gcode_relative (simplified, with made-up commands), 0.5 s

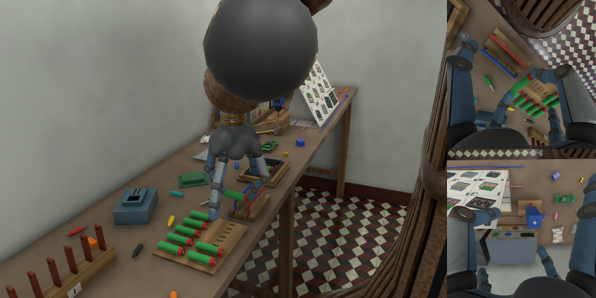R 517 -543 281, 0 0 -100, 71 71 0, 121, tips 0 -70 179, 146 0 158, 0 70 179, -146 0 158. L 380 159 88, 0 0 -100, -100 0 0, 60, tips 0 40 178, 118 0 176, 0 -39 178, -117 0 177. Base. Camera 34 820 513, 46 -80 -39, -88 -47 -5

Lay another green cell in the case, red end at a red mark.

T1 G91 G1 X0.0 Y0.0 Z0.0 A0.0 B0.0 C0.0 S120.8
T2 G91 G1 X14.0 Y-116.1 Z2.7 A0.0 B0.0 C0.0 S45.0
T2 M100 (index) -1.9 0.0 1.1
